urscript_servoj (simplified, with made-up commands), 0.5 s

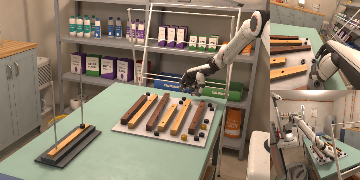R joints 65 54 71 41 51 -78, 510 -588 45, 18 29 -94, 85 -53 1, 18, tips 24 39 155, 24 95 156, 9 62 105, -14 57 94, -30 55 85. Torso joints 575. Base. Camera 221 1047 664, 32 -88 -34, -94 -35 2
servoj([1.1404, 0.9488, 1.2400, 0.7160, 0.8889, -1.3574])
rq_move(221)
set_thumb([0.024, 0.039, 0.155])
set_index([0.024, 0.095, 0.156])
set_middle([0.009, 0.062, 0.105])
set_ring([-0.014, 0.057, 0.094])
set_little([-0.030, 0.055, 0.085])
set_torso([0.575])
set_base([0.000, 0.000, 0.0000])

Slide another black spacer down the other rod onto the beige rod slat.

servoj([1.1118, 1.0405, 1.1405, 0.7160, 0.8718, -1.3231])
rq_move(230)
set_thumb([0.024, 0.041, 0.154])
set_index([0.024, 0.092, 0.155])
set_middle([0.009, 0.062, 0.104])
set_little([-0.030, 0.055, 0.084])
